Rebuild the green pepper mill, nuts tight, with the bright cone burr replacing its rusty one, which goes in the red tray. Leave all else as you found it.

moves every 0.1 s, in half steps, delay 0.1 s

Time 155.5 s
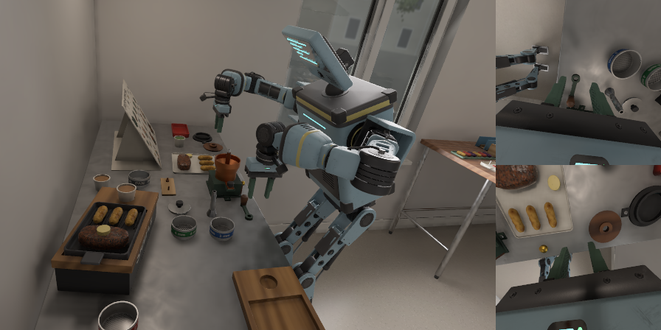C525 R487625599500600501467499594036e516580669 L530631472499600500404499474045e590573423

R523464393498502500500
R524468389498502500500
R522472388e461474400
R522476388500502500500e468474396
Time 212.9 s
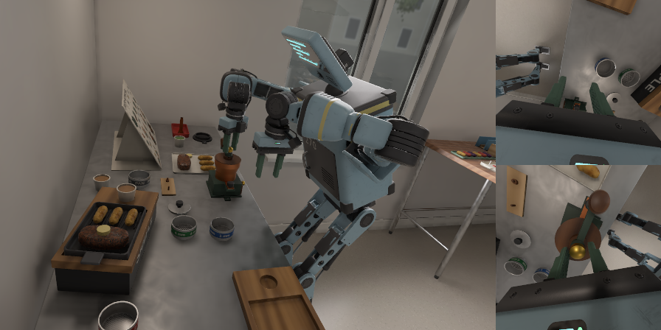C525 R503617524501600500552499585036e501568601 L532606462499600500405499469045e600553424

R500500500502394500500e500502498
R500500500502394500500
R500500500500392500500
R500502500500392500500
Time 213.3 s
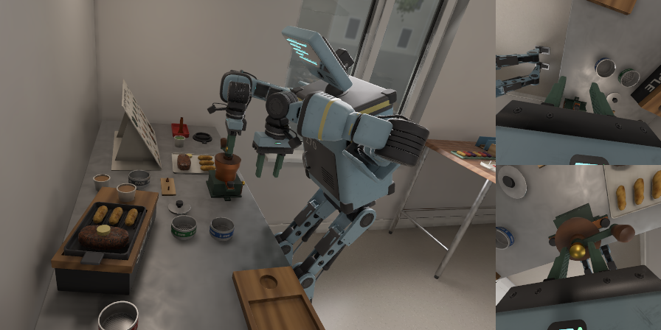C525 R503617524500600500474500597036e501569601 L532606462499600500405499469045e600553424

R500500500502392502500
R500500500502400500464
R500500498502438500500
R500500500500478500500
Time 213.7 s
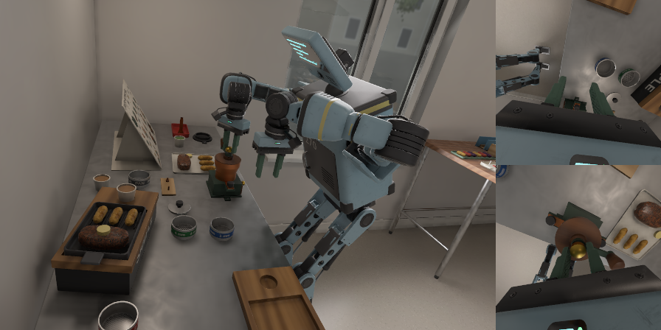C525 R503617524500600501415500553027e500572600 L532606462499600500405499469045e600553424

hold
R500500500
hold
R500500500500506500500
R500500500500544500500
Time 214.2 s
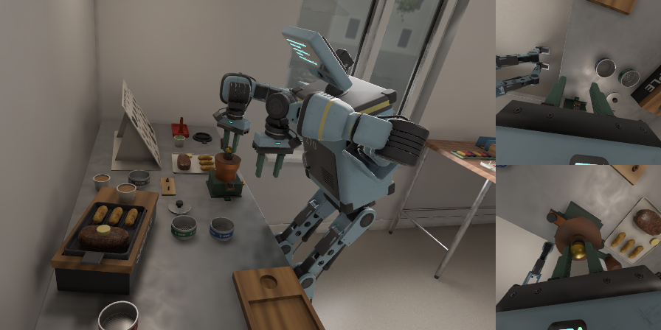C525 R503617524500600500413500550026e500572600 L532606462499600500405499469045e600553424

R500500500500586500500
R500500500500606500500e502488502
R500500500498608500500
R498500502498610500500
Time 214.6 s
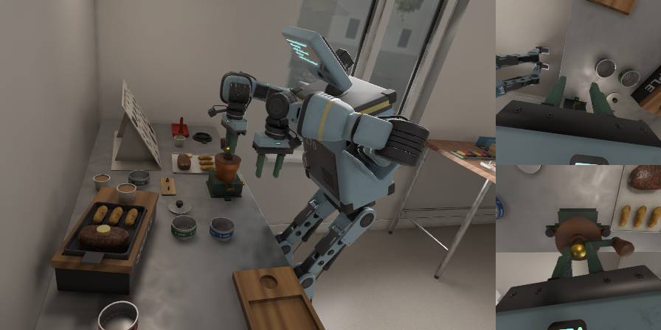C525 R503617524500600501460499591026e501571600 L532606462499600500405500469045e600553424

R498500502498610500500
R498500502498608500500e501488504
R498500502498608500500
R497500504498610500500
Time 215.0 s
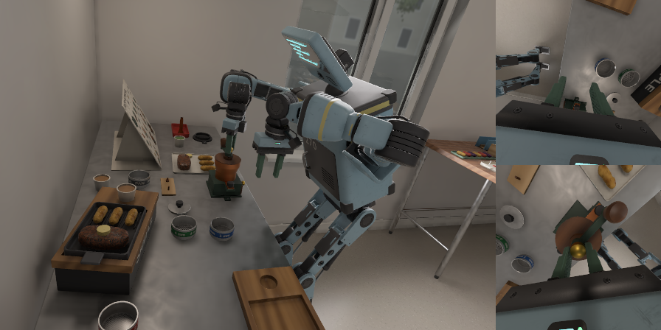C525 R503617523501600500539499592026e501569600 L532606462499600500405499469045e600553424

R499500504498610500500
R499500504500610502500e503482505
R499500504500608500500
R499500506500608500500
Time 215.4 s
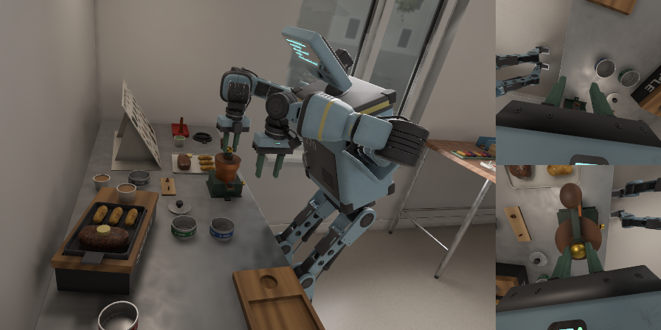C525 R503617523501600500594499533026e501566601 L532606462499600500405499469045e600553424

R499500506500610500500
R501500506500610500500
R501500506500608500500e505476505
R501500504500608500500
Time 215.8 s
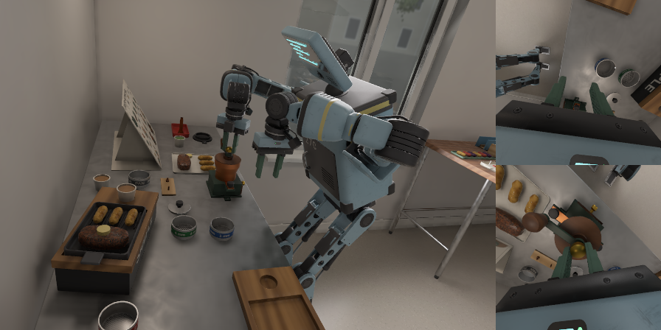C525 R503617523500600499589499454026e502564601 L532606462499600500405500469045e600553424

R503500505500608500500
R503500505498608500500
R503500505498608498500
R503500505498608498500
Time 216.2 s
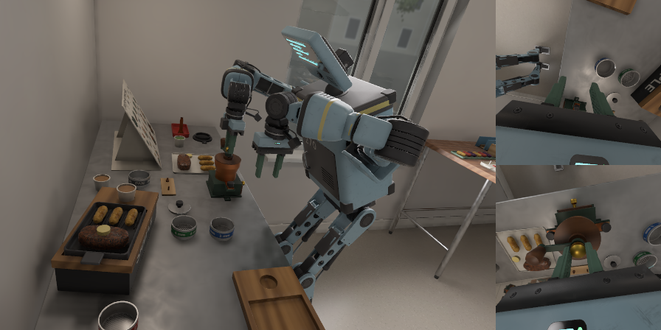C525 R503617523499600499526499404026e503559601 L532606462499600500405500469045e600553424

R504500503500608498500
R502500502500608498500e509478498
R502500502498608500500
R502500502498610500500
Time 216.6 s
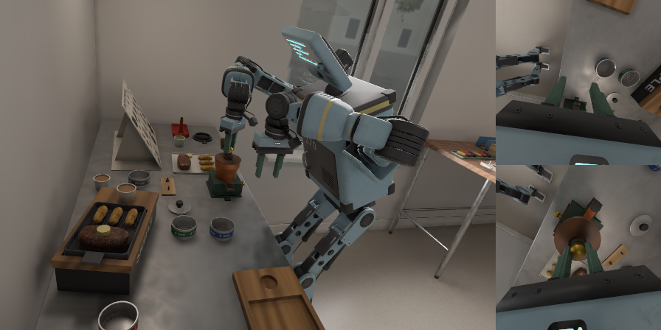C525 R503617524499600500448500415026e504556601 L532606462499600500405500469045e600553424

R502498502498602500500
R502498502498562500500
R500498500500522500500
hold
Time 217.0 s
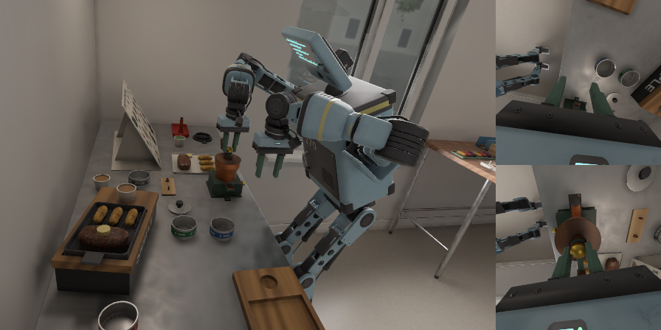C525 R503617524500600500409500458026e506552600 L532606462499600500405499469045e600553424

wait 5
R500496500
hold
hold
R500496500498500500510
R500496500500498500500
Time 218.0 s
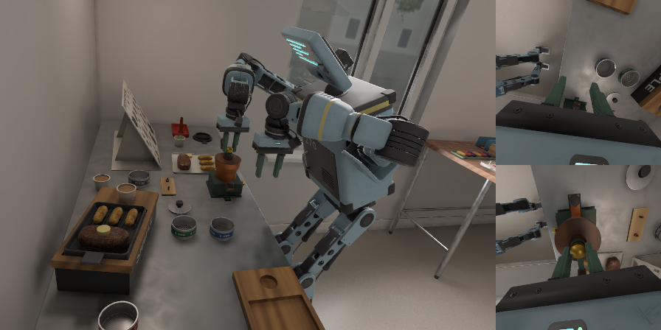C525 R503617524500600500409500459028e506552600 L532606462499600500405499469045e600553424

R502500500500494500500
R502502500500482500500
R500502500500448500500
R500502500502412500500e496510499
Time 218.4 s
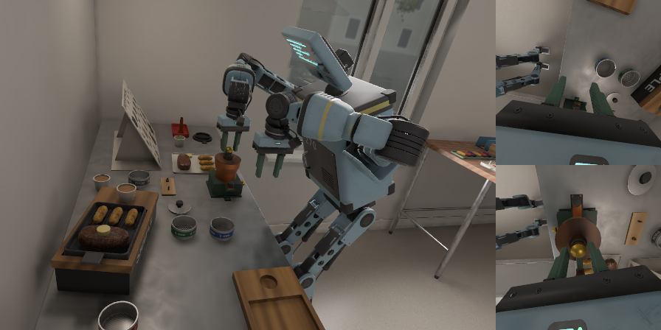C525 R503617524500600500414500448036e506552601 L532606462499600500405499469045e600553424

R500502500502396500500
R500500500502394500500
R500500500500394500500
R500500500500392500500
